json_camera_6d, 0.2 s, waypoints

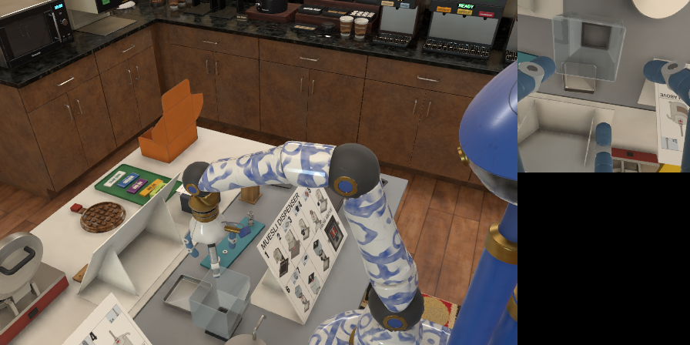R -110 206 1106, 5 77 64, -74 45 -49, 86, tips 0 -56 147, 42 24 147, -42 24 147. Base. Camera 1924, -2 -81 -59
{"arm": {"position": [-0.110, 0.206, 1.106], "rotation": [0.666, 0.453, -0.593, -0.744, 0.455, -0.489], "gripper": 0.086, "thumb": [0.000, -0.056, 0.147], "index": [0.042, 0.024, 0.147], "middle": [-0.042, 0.024, 0.147]}, "base": [0.000, 0.000, 0.000]}

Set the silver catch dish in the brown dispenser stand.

{"arm": {"position": [-0.119, 0.209, 1.112], "rotation": [0.541, 0.535, -0.648, -0.839, 0.392, -0.377], "gripper": 0.068, "thumb": [0.000, -0.048, 0.147], "index": [0.032, 0.018, 0.147], "middle": [-0.032, 0.018, 0.147]}, "base": [0.000, 0.000, 0.000]}
